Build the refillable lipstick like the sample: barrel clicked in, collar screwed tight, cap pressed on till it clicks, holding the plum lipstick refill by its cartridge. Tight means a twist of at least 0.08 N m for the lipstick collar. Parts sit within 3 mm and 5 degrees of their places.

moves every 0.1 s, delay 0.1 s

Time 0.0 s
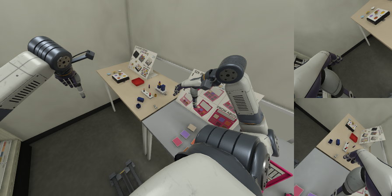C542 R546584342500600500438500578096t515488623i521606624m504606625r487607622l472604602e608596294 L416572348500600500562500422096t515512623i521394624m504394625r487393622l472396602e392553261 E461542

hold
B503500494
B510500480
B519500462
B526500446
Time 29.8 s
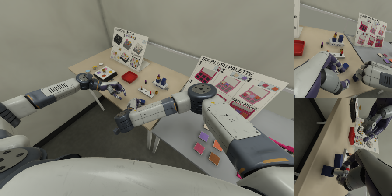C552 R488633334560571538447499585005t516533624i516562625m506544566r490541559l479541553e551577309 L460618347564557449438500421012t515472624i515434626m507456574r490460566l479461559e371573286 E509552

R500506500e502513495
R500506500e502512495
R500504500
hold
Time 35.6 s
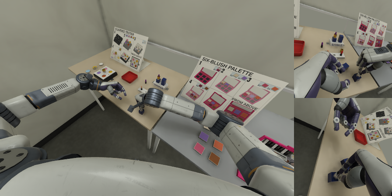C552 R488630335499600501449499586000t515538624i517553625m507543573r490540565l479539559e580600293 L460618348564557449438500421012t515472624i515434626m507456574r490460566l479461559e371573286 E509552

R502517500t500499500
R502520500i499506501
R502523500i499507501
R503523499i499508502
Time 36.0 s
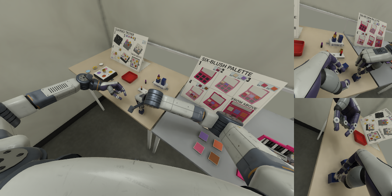C552 R487631336498600502449497586000t515538624i517553624m506543574r490540566l479539559e580601293 L460618348564557450438500421012t515472624i515434626m507456574r490460566l479461559e371574287 E509552

R503523499i499507502
Rt500504499i500498500m500500499r500500499l500500499
Rt501511496i501491497m500500497r500500497l500500497
Rt502518493i503484494l501500497
R503524500m500500497r500500497
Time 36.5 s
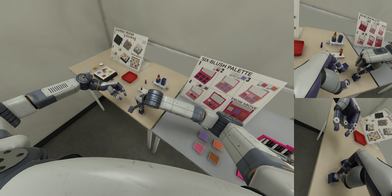C552 R487631337498600503449497586000t515540623i517553624m507543573r490540565l479539558e580601293 L460618348564557450438500421012t515472624i515434626m507456574r490460566l479461559e371574287 E509552

R503526499t502516494i503486494m500500497r500500497l501501498e501504496
R502526499t501515495i501489495m500500497l501500498
R501525500t500511496i499492496m500500497r500500497l500500498
Rt500509497i498493497m500500497r500500497l500500498
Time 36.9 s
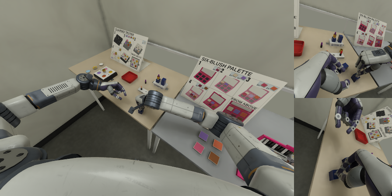C552 R488633336499600501449498586000t516542622i520550623m507543570r490540562l479540556e580601293 L460618348564558450438500421012t515472624i515434626m507456574r490460566l479461559e370574287 E509552

Rt502507498i499494498m500500497l500500498
Rt503507498i500495498m500500497r500501497l500501498
R502510502m500500497 L501502505
R502505501t503506499i500497499m500501498l500501499 L507503514503500504500
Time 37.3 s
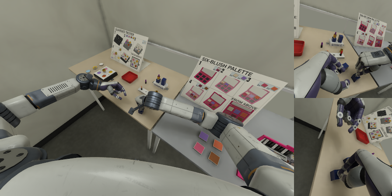C552 R488635336499600501449499586000t513542622i517550623m507544566r490540559l479540553e580601292 L460618348564557450438500421012t515472624i515434626m507456574r490460566l479461559e371574287 E509552

R502500501t503505499r499501499 L514505524506499508500
R502498502t503502500i500499500m500500502r500500501l500500501 L521505534510499512500e517500527
R501496502t502496501i499505501m500497504r500499504l501498503 L526505540511499514500e523498534
R500493500t501492501i499508501m500499506r500499508l500499505 L528503542512500515500e527496537
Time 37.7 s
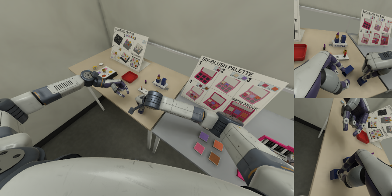C552 R488634335500600500449500586000t514541623i517552624m507544564r490541557l478541552e580601292 L464619355559566454439500421012t515472624i515434626m507456574r490460566l479461559e375574292 E509552

R500489499t501492501i499508501l500499504 L528503542513500515500e530494537
R503480500500502500500m500500503 L528503543514500516500e532494535
R509472501500504500500t500493500i499506500m500500502r500500502l500500502 L527503543513499516500e534492533
R526472503500507500500i499505500m500500502 L528503542513499515500e536491532
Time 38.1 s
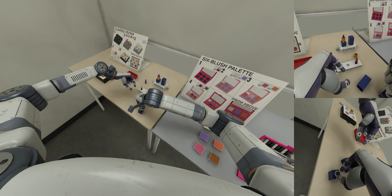C552 R488631335500600500449500586002t515534624i516560625m507543570r490540564l478539557e580599293 L473621370546582465439501421012t515472624i515434626m507456574r490460566l479461559e386572307 E509552

R544478504500510500500t500496500m500500502l501500502 L528503542513499515500
R556486506500512500500m499500502 L529505541513500515500
R557490506500512500500m499500502 L529507542513500516500
R549493505499510500500m500501502 L528511541513500516500
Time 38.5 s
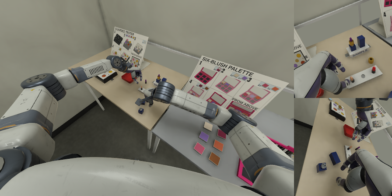C552 R503620337500600501461499592010t515528624i515565625m507543573r490540566l479539559e590595291 L485623389526595482439502421012t515472624i515434626m507456574r490460566l479461559e402569319 E509552

R536492503499508500500e526491488 L525514539513499515500
R519495502 L519517529511499512500
R507497501 L513518519509500509500
L506513509505500505500
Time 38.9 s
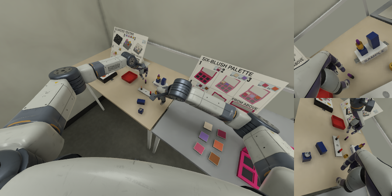C552 R518617338499600500471500596011t515528624i515565625m507544574r490540566l479539559e600592285 L494628405507600498438503421012t515472624i515434626m507456574r490460566l479461559e420568327 E509552

hold
hold
hold
hold
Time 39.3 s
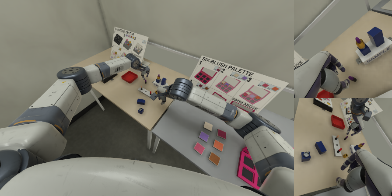C552 R519617338500600500471500596011t515528624i515565625m507544575r490540566l479539559e601592285 L496631407502600503438504421012t515472624i515434626m507456574r490460566l479461559e425569327 E509552

R500501500
L500501500
R500502500 L500502500
hold
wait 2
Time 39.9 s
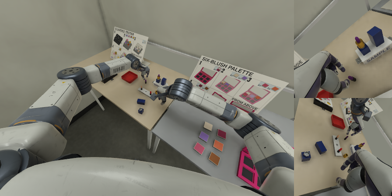C552 R519618338500600500471500596011t515528624i515565625m507544575r490540566l479539559e601592285 L496631407502600503438504421012t515472624i515434626m507456574r490460566l479461559e425569327 E509552

L500508499
L500517499500500501500
L500524499e506508499
L500523500
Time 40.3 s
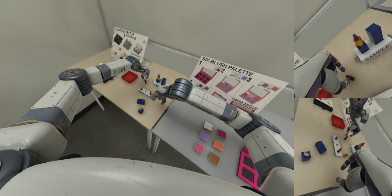C552 R519618338500600500471500596011t515528624i515565625m507544575r490540566l479539559e601592285 L496635407502600503438503421012t515472624i515434626m507456574r490460566l479461559e425571327 E509552

L500519500
L500514499
L500507500
hold
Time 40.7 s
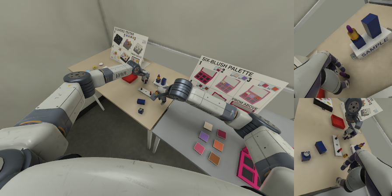C552 R519618338500600500471500596011t515528624i515565625m507544575r490540566l479539559e601592285 L496642407502600503438503421012t515472624i515434626m507456574r490460566l479461559e427574327 E509552

hold
Lt500496500i500505500
hold
Li501505500
Lt500497500i501505500
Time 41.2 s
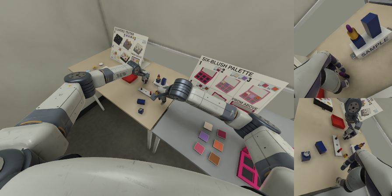C552 R519618338500600500471500596011t515528624i515565625m507544575r490540566l479539559e601592285 L496642407502600503438503421008t515469624i515437626m507456574r490460566l479461559e428574327 E509552

Lt500497500i501505500
Lt500497500i500505500
Lt500501500i500502499
Lt501496499i501505498r500500499
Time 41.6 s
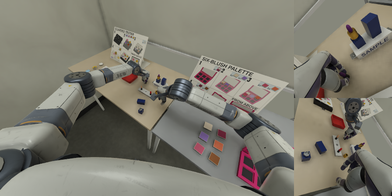C552 R519618338500600500471500596011t515528624i515565625m507544575r490540566l479539559e601592285 L496642407502600503438503421003t515467624i516441626m507456574r490460566l479461559e428574327 E509552

L500501500t501491497i502509496m500500497r500500497l500500497
Li501508497
Lm500500497r500500497l501500497
Li501508498m500500497r500500497l501499498
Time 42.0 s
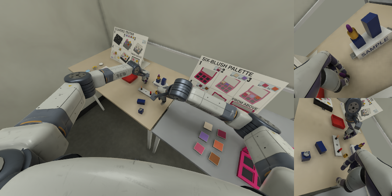C552 R519618338500600500471500596011t515528624i515565625m507544575r490540566l479539559e601592285 L496642407502600503438503421002t515467624i516443625m507456572r490460564l479461558e428574327 E509552

Lm500500497r500500497l501499498
Lm500500497r500500497l500500498
Lm500500497r500500497l500500498
hold
